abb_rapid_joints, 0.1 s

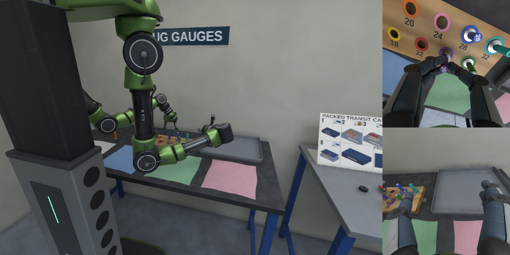R joints 57 -9 116 78 -107 27, 457 -400 180, 93 7 -37, 8 -100 0, 126, tips 0 -75 146, 12 74 147, -12 74 147. L joints -31 23 85 25 -80 139, 539 -107 88, -2 5 -100, 27 -96 -5, 3, tips 0 10 145, 12 -10 146, -12 -11 146. Torso joints 696. Base. Camera -465 -545 577, 89 26 -38, 28 -96 1
T_ROB_R: MoveAbsJ [56.9,-9.2,115.7,77.6,-107.0,26.8], vmax, fine, tool0;
T_ROB_R: g_MoveTo 126.1;
T_ROB_R: Set_thumb [0.0,-74.9,145.6];
T_ROB_R: Set_index [11.5,73.7,146.7];
T_ROB_R: Set_middle [-11.5,73.7,146.7];
T_ROB_L: MoveAbsJ [-31.3,22.9,85.0,24.9,-79.9,139.0], vmax, fine, tool0;
T_ROB_L: g_MoveTo 3.4;
T_ROB_L: Set_thumb [0.0,10.2,144.5];
T_ROB_L: Set_index [11.5,-9.8,145.9];
T_ROB_L: Set_middle [-11.5,-10.7,145.8];
Set_torso [695.5];
Set_base [0.0,0.0,0.0];

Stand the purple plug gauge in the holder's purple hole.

T_ROB_R: Set_index [11.5,73.6,146.8];
T_ROB_L: MoveAbsJ [-31.3,22.7,84.3,25.0,-79.2,138.6], vmax, fine, tool0;
T_ROB_L: g_MoveTo 0.0;
T_ROB_L: Set_thumb [0.0,2.4,141.4];
T_ROB_L: Set_index [11.5,-2.4,143.0];
T_ROB_L: Set_middle [-11.5,-3.1,142.9];
Set_base [-0.1,0.1,0.0];
